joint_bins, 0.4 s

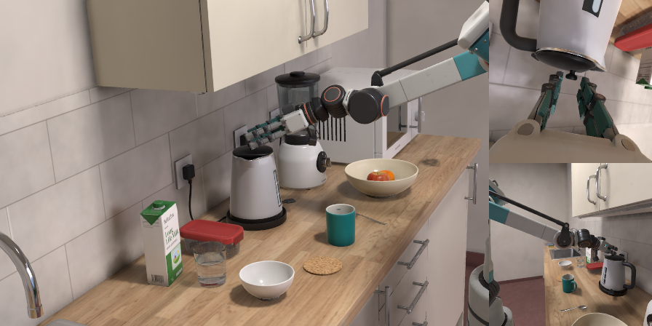R joints 6 8 114 46 34 -51, 753 26 261, 87 31 -39, -34 94 0, 37. Torso joints 10. Camera -194 1740 815, 48 -82 -31, -87 -48 -6

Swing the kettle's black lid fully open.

126 133 129 126 127 130 78 128
